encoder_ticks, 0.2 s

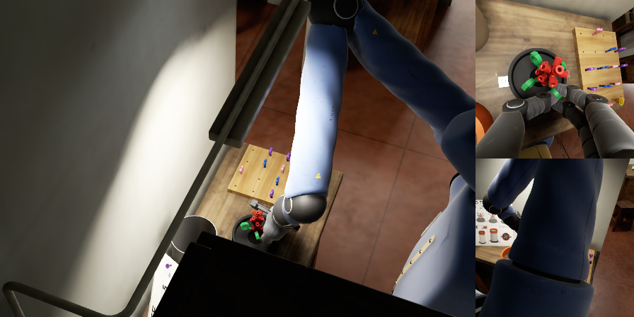R joints 131 -5 -118 130 -68 13 -55, 526 22 57, 28 -34 -90, -7 -94 34, 0, tips 0 -4 175, 15 7 177, -15 4 177. Torso joints 597. Camera 110 1013 1655, 30 -56 -78, -87 -49 2
3538,1994,704,3531,1272,2192,1427,0,0,-4,175,15,7,177,-15,4,177,597

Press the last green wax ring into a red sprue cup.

3534,1991,701,3526,1272,2188,1425,0,0,19,160,15,-13,167,-15,-15,167,597
